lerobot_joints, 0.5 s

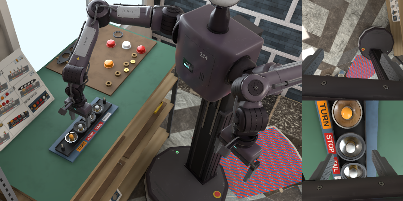R joints 94 44 -117 86 -66 4 108, 520 -270 74, 0 0 -100, 41 -91 0, 72. L joints 14 139 2 120 -77 50 120, 341 383 408, 0 0 -100, 0 -100 0, 110. Torso joints 825. Base. Camera 889 632 1247, -44 -51 -74, -79 61 5
{"right_j1.pos": 94.2, "right_j2.pos": 44.1, "right_j3.pos": -117.1, "right_j4.pos": 86.2, "right_j5.pos": -65.8, "right_j6.pos": 4.5, "right_j7.pos": 108.3, "right_grip.pos": 66, "left_j1.pos": 13.8, "left_j2.pos": 139.3, "left_j3.pos": 1.8, "left_j4.pos": 119.8, "left_j5.pos": -77.2, "left_j6.pos": 50.1, "left_j7.pos": 120.3, "left_grip.pos": 100, "t1.pos": 825.0, "forward.pos": 0.0, "left.pos": 0.0, "turn_left.pos": 0.0}

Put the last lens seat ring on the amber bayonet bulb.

{"right_j1.pos": 101.9, "right_j2.pos": 69.7, "right_j3.pos": -121.8, "right_j4.pos": 105.5, "right_j5.pos": -68.9, "right_j6.pos": -1.5, "right_j7.pos": 100.4, "right_grip.pos": 70, "left_j1.pos": 13.6, "left_j2.pos": 139.0, "left_j3.pos": 1.7, "left_j4.pos": 119.9, "left_j5.pos": -76.9, "left_j6.pos": 49.8, "left_j7.pos": 120.6, "left_grip.pos": 100, "t1.pos": 827.3, "forward.pos": 0.0, "left.pos": 0.0, "turn_left.pos": 0.0}
